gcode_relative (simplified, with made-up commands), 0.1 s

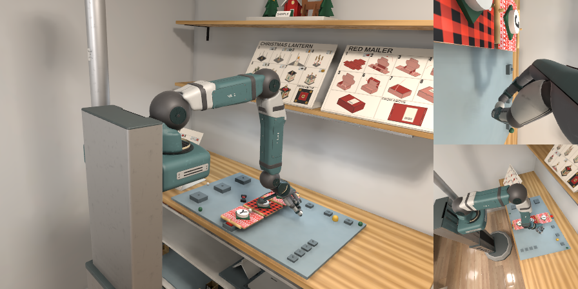R 607 -149 939, 29 -57 -77, 89 45 1, 4, tips 16 33 124, 16 59 126, 7 44 68. Base. Camera -484 -718 1582, 68 66 -30, 71 -70 5

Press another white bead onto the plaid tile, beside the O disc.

G91 G1 X-0.4 Y-1.2 Z-6.1 A-2.3 B-1.1 C1.0 S0.0
